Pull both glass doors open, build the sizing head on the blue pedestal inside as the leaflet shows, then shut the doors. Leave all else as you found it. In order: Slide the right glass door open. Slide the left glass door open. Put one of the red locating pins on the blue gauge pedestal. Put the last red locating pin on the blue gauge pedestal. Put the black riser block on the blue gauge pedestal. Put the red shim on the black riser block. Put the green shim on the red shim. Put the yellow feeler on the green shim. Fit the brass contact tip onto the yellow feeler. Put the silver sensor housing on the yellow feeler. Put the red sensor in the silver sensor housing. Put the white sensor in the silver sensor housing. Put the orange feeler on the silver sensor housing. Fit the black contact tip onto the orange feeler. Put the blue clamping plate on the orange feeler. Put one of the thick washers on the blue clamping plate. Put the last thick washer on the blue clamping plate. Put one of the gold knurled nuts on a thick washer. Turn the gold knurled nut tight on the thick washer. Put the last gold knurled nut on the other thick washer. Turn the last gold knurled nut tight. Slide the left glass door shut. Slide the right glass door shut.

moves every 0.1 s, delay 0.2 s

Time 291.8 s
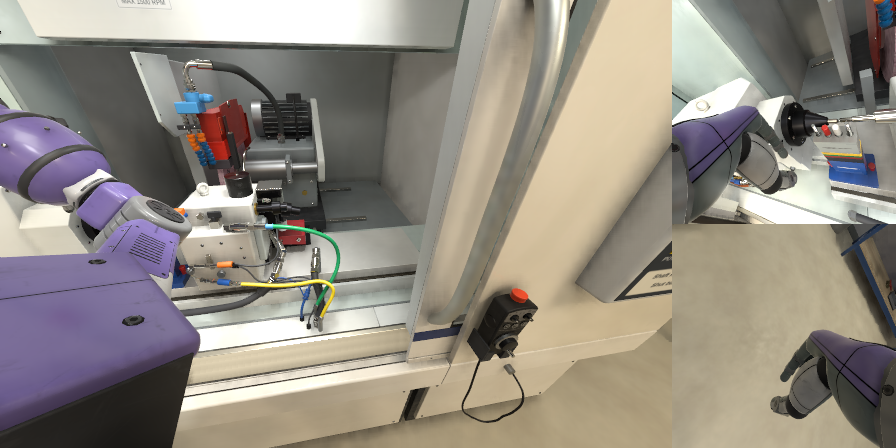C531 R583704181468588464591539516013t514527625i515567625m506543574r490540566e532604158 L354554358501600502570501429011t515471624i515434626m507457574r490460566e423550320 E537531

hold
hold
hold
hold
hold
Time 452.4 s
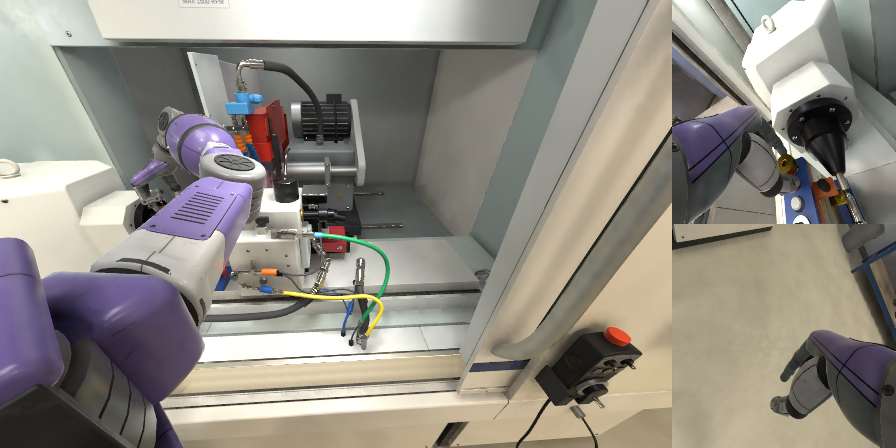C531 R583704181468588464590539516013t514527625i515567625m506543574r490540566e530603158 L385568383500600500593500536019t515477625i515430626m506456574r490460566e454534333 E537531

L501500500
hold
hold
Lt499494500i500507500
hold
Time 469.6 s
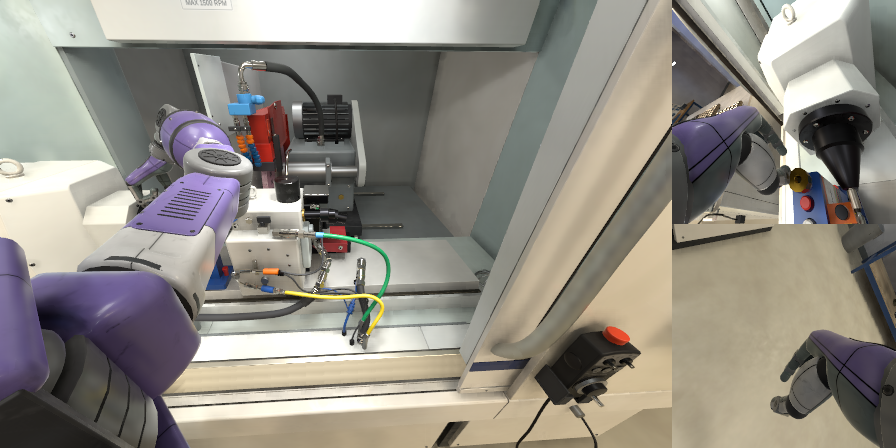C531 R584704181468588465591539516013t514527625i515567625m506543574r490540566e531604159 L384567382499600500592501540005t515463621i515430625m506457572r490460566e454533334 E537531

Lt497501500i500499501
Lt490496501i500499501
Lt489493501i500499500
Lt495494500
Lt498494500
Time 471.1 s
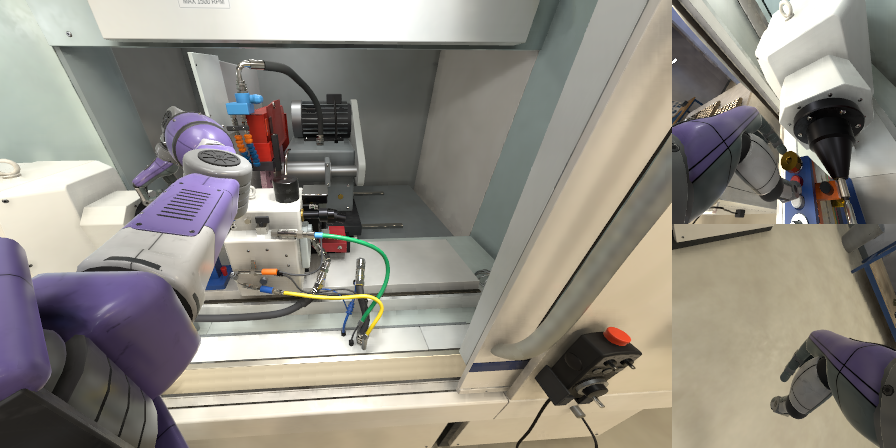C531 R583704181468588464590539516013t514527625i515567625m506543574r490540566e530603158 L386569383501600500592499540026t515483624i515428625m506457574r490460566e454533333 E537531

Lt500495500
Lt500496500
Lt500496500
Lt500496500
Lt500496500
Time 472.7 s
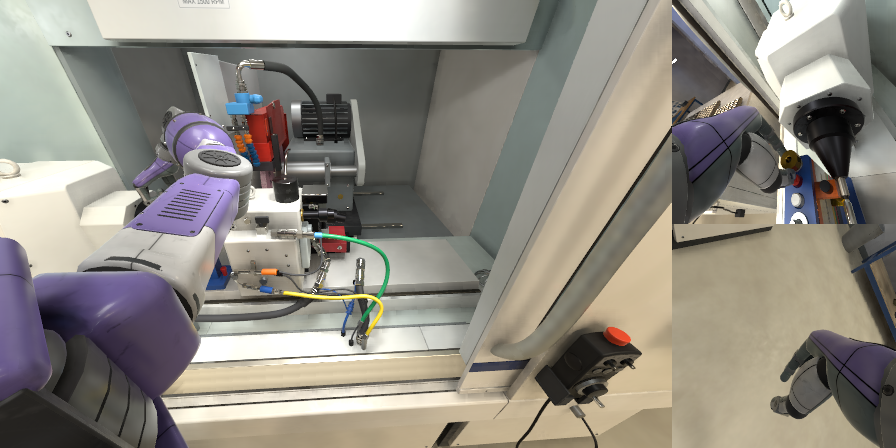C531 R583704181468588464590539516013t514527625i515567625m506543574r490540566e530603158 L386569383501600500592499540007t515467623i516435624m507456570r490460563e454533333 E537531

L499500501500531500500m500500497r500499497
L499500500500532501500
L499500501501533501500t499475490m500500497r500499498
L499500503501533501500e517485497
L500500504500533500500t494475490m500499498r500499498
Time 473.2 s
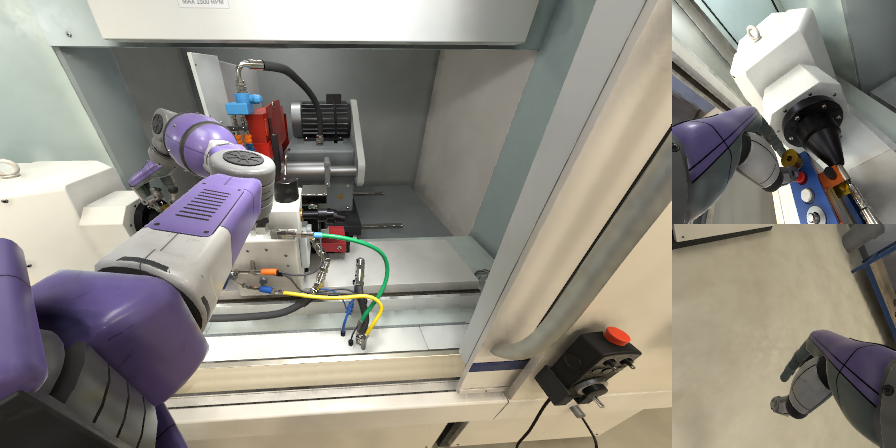C531 R583704181468588464590539516013t514527625i515567625m506543574r490540566e530603158 L386568383501600500600499499006t521467624i515435624m507456566r490459558e467532333 E537531

L501500505500534500500
L504500506500535500500t506483493i504521492m500499499r500499499
L507499506501534500500r500499499
L508499507501534500500i504519492
L509499506501534499500t505493497i503520491
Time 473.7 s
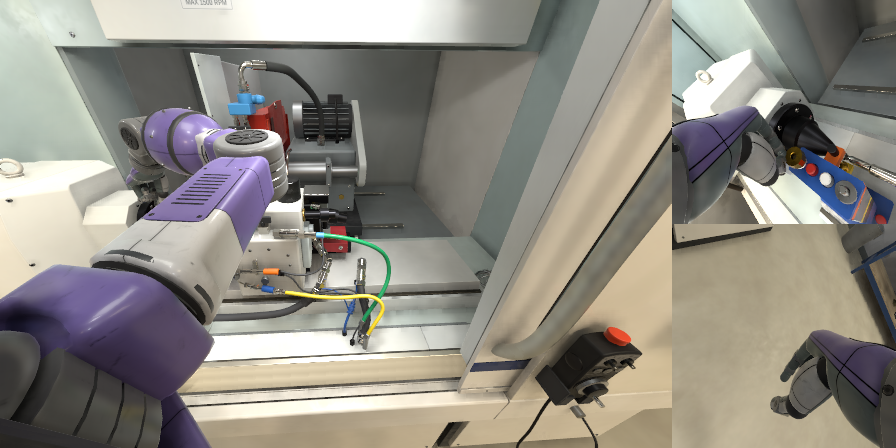C531 R584704181468588464591539516013t514527625i515567625m506543574r490540566e531604159 L385569382500600499584499445000t512446617i516441623m507455563r490458556e469522332 E537531

L510500506500535499500i502521491e480477495
L509500506500535499500
L510500506501529498500t506491497
L510501506501521498500t506491496i504521491
L509500505501515499500t506490496i504522490
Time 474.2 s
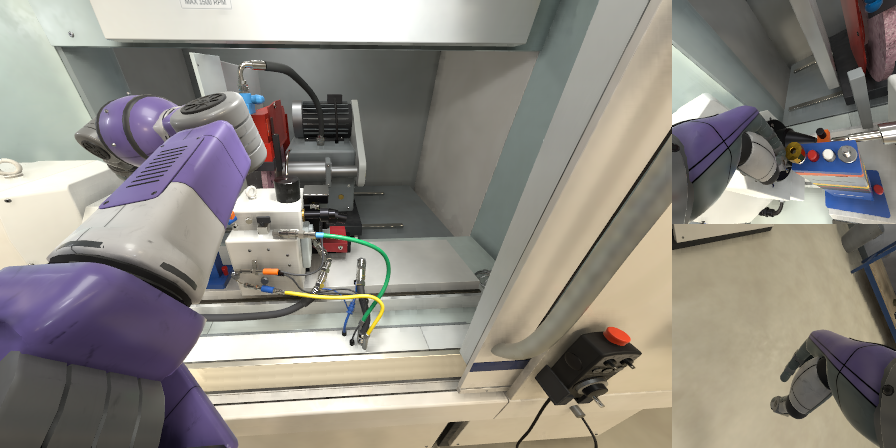C531 R584704181468588464591539516013t514527625i515567625m506543574r490540566e531604159 L384569383499600499541499409000t512447617i516442624m507455563r490457555e458513330 E537531

L510500504500513499500
L510500504500513499500t504512507i500498502m499501511r500503511
L509500504500513498500t504510507i500499502
L509501504500512498500t504508505i500501501
L502500501500499500500i500504500
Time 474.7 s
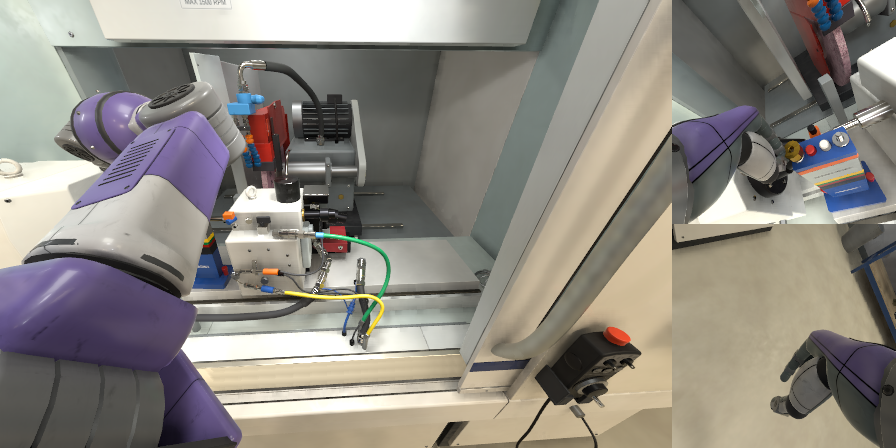C531 R584704181468588464591539516013t514527625i515567625m506543574r490540566e531604159 L384569383499600499520500402000t511451621i516442625m506457568r490460561e452512329 E537531

L502500501500495501500t501500500i501505500
Li501507499
Li501509499
Lt501490496i503516495m500500499r500500498
Lt502484493i504522491m500500498r500500497
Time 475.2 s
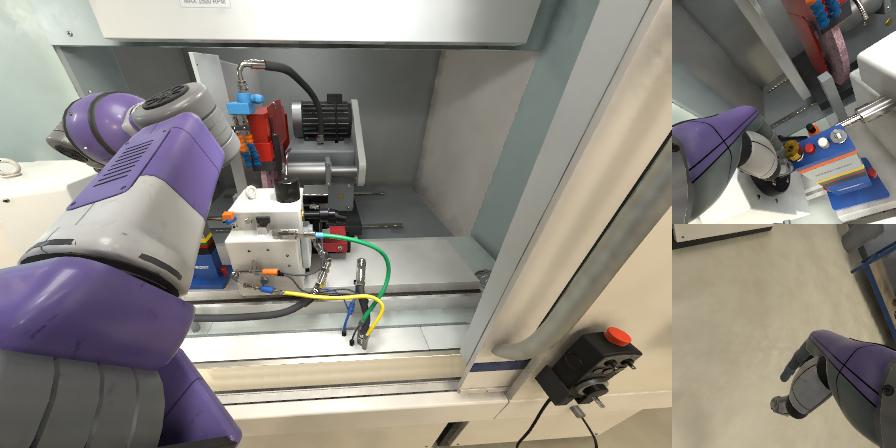C531 R584704181468588464591539516013t514527625i515567625m506543574r490540566e531604158 L382569382498600499521500402000t515457624i515440627m506456574r490460566e453512329 E537531

L507499502t501494497i502512496r500500498
L505499501t500515501i500494499m501500500r500500501
L504499502t500528502i499482500m500500502
L504498503t500525502i499482499m500500502r500500502
L503498506t500519501i500482500
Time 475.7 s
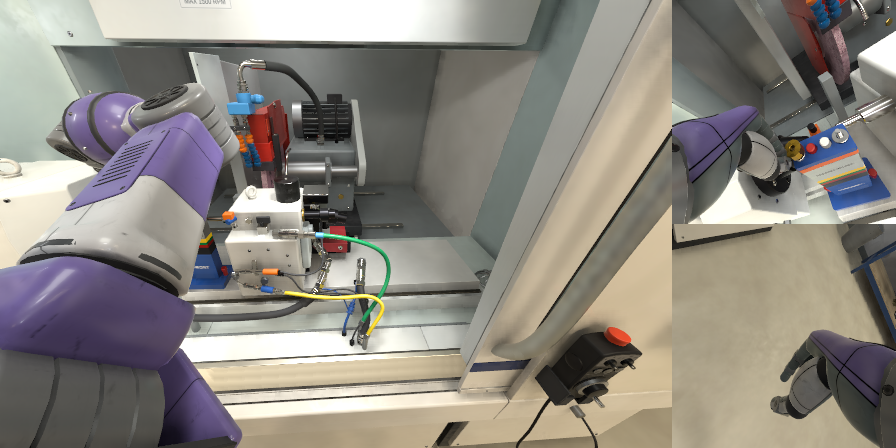C531 R584704181468588464591539516013t514527625i515567625m506543574r490540566e531604159 L382569382498600499520499402000t516457622i515440626m506456573r490460565e452513329 E537531

L501499507i500488499
L499500507i500497500
L498500506500500499500i500502500
L500501506i500505500
L502501504i500504500
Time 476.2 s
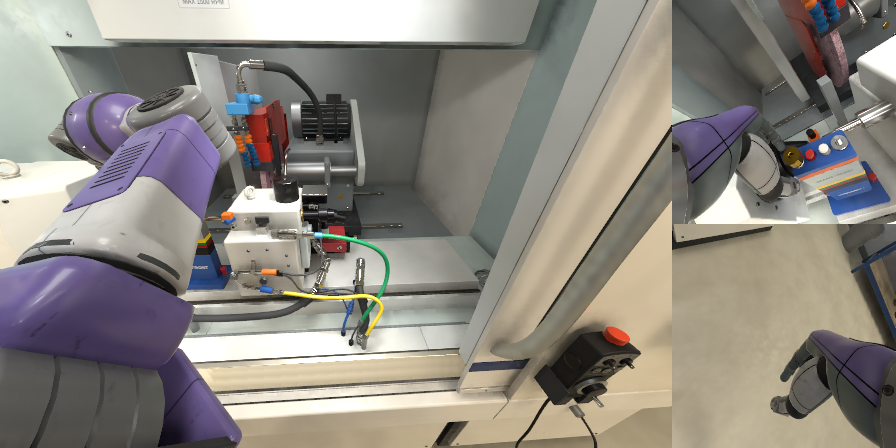C531 R583704181468588464590539516013t514527625i515567625m506543574r490540566e530604159 L382568384499600499519500402028t515481624i515420625m506456574r490460566e449513329 E537531

L505500503t500499500i500503500
L506500502501500499500
L506500501
L506500501
L507499502
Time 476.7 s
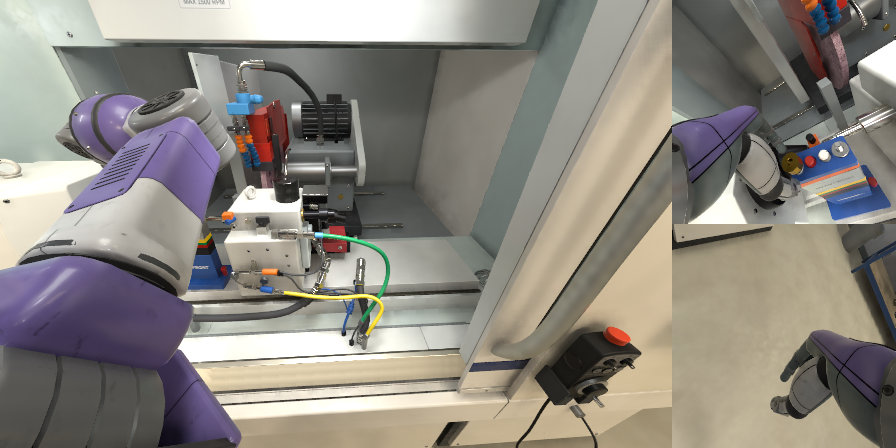C531 R583704181468588464590539516013t514527625i515567625m506543574r490540566e530604159 L384569386500600500519500402025t515481624i515425625m506456574r490460566e450514329 E537531

L508499502
L506499501
L504500500
hold
hold
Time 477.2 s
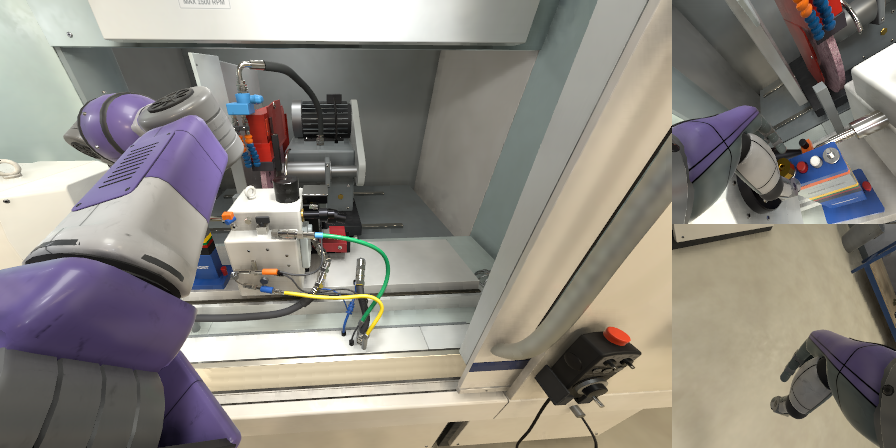C531 R583704181468588464590539516013t514527625i515567625m506543574r490540566e530604159 L387568387500600500519500402025t515481624i515425625m506456574r490460566e453513330 E537531

hold
L498500500t500496500i500504500
L496500499t500494499i501507499r500500499
L494500498t500499500i500502500r500499500
L495500498t500498500i500503500r500499500
Lt500490499i501511498m500500498r500500498
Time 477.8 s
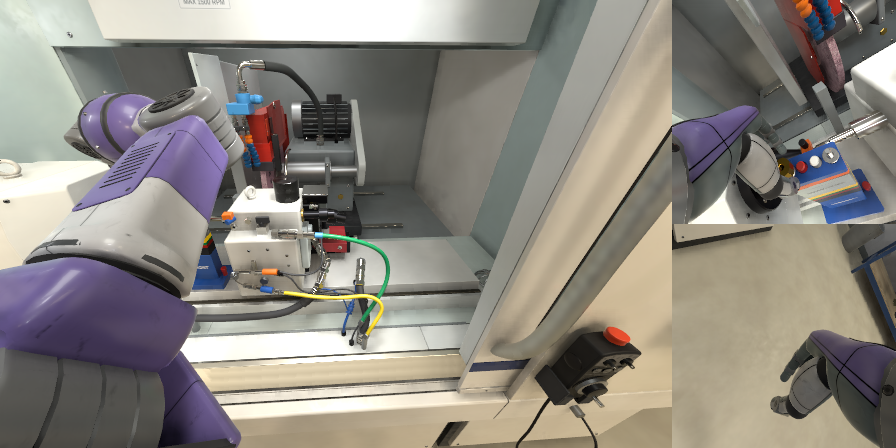C531 R583704181468588464590539516013t514527625i515567625m506543574r490540566e530604159 L386568387500600500519500402019t516477624i516430625m506456574r490460566e452513329 E537531

L499500500t500499500i500501500m500500501r500501500
Li499497501m500500501
Lt500505501i499494501r500500501
Li499497500
Li500499500
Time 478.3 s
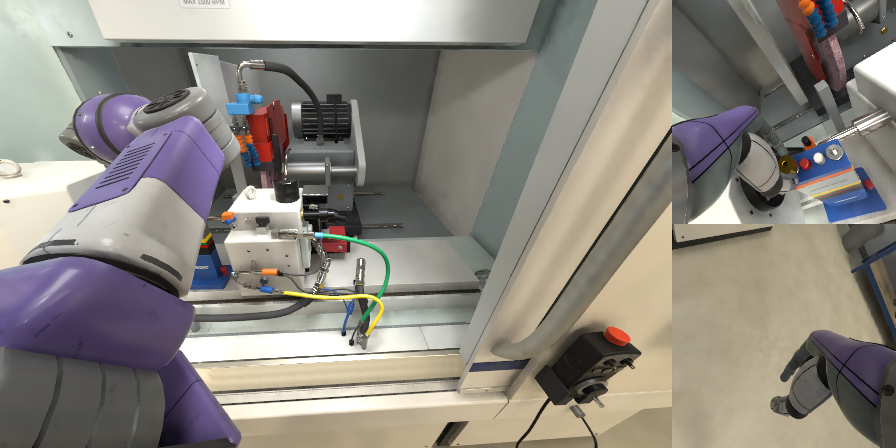C531 R583704181468588464590539516013t514527625i515567625m506543574r490540566e530604159 L385568386500600500519500402017t515476624i515431626m506456574r490460566e452514329 E537531

Lt500497500i500504500
Lt500494500i500505500
L500500499i500506500
Lt500495500i500506500
Lt500495500i500501500
Lt500496499i501506498
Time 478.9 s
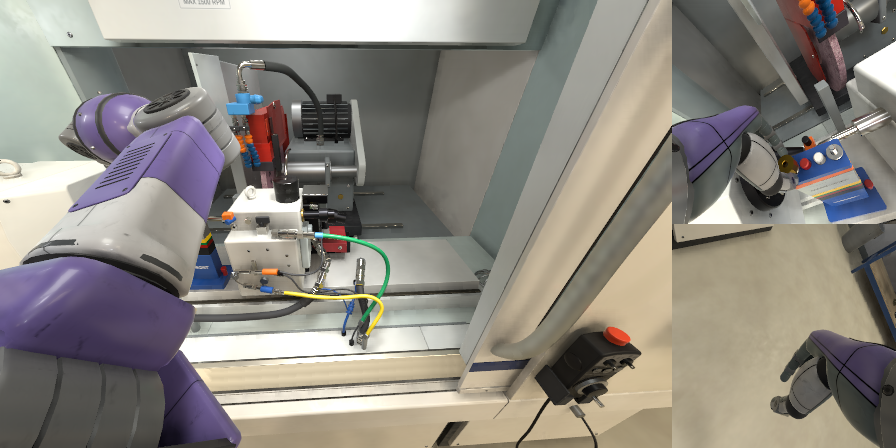C531 R583704181468588464590539516013t514527625i515567625m506543574r490540566e530604159 L385568386500600500519500402013t515473625i515433626m506456574r490460566e452513329 E537531

Lt501486496i502517495m500500497r500500498
Lt502476491i504527490r500500497
Lt502473489i504529488m500500497
Lt502472489i505529488m500500497r500500497
Lm500500497r500500497
L501500501500504500500t501474490m500500497
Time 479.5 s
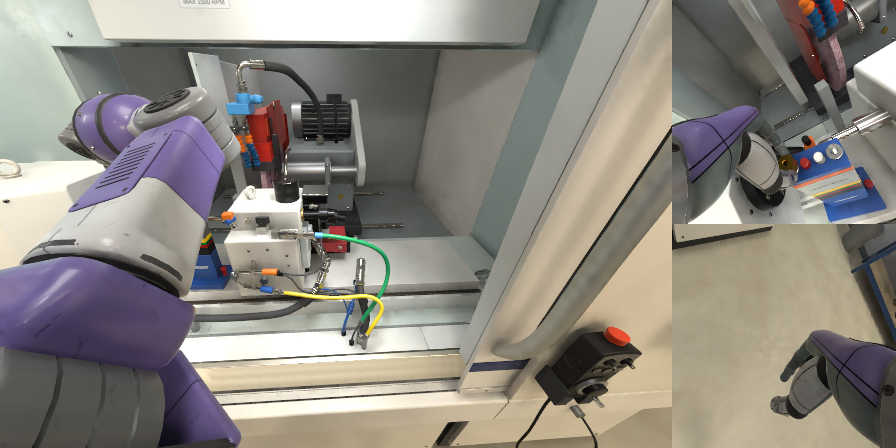C531 R583704181468588464590539516013t514527625i515567625m506543574r490540566e530604159 L385568386500600500519500402008t517470624i523436626m506456571r490460563e452513329 E537531

L500500500500507500500m500500497r500500497e492496497
L499500500500506500500t504473489m500500497
L499500500500504500500
L499500500500503500500m500500497r500499498
L499500500500503500500
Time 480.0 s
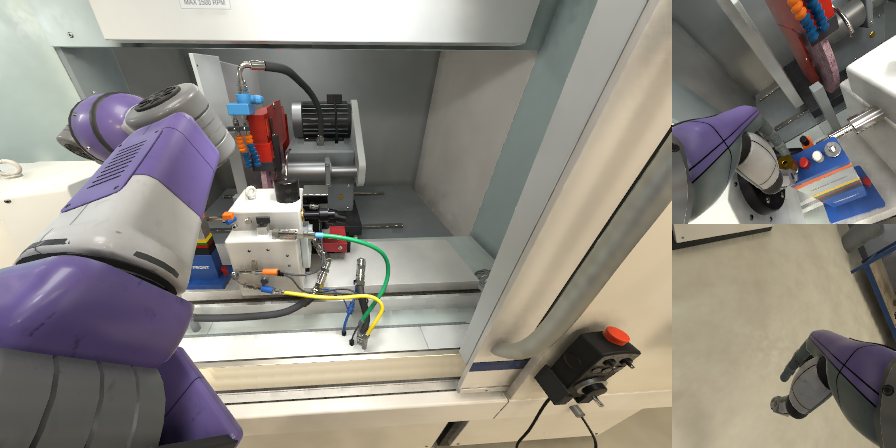C531 R584704181468588464590539516013t514527625i515567625m506543574r490540566e531604159 L385569386500600500512500401009t517470624i518436625m506456566r490460559e450513329 E537531

L499500500500503500500
L500500500500503500500i502527489m500499498r500499499
L500500500500505500500
L499500499500507500500
L498500499500509500500r500499499
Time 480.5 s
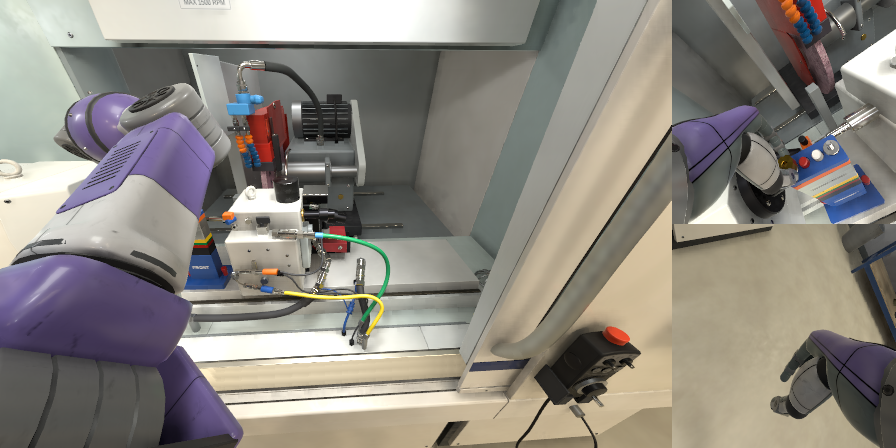C531 R583704181468588464590539516013t514527625i515567625m506543574r490540566e530604159 L385569386500600500506500400009t517470624i515436625m506455563r490458556e448513329 E537531

L498500500500509500500
L499500500500508500500
L499500500500508500500
L499500499499509500500t499473490
L499500499499509500500
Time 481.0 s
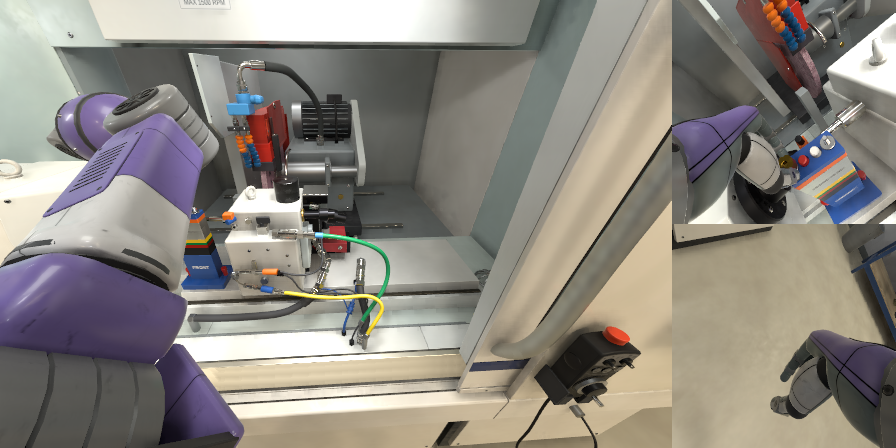C531 R583704181468588464590539516013t514527625i515567625m506543574r490540566e530604159 L385569386500600500491500400009t520470624i515436625m506455562r490457556e443513328 E537531

L499500500500508500500t497474490
L500500500500508500500
L500500500500509499500
L500500500500509499500
L500500499500509500500t495474490i505529488
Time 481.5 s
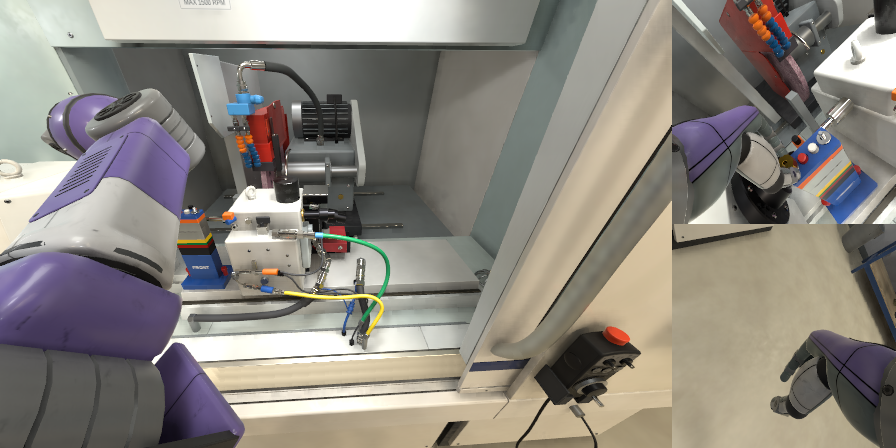C531 R583704181468588464590539516013t514527625i515567625m506543574r490540566e531604159 L385569386500600499476500403009t521470624i515435625m506455562r490457556e438515327 E537531

L501500499500508500500
L501500499500506500500
L498500500500504500500
L498500500500504500500
L498500500500503500500
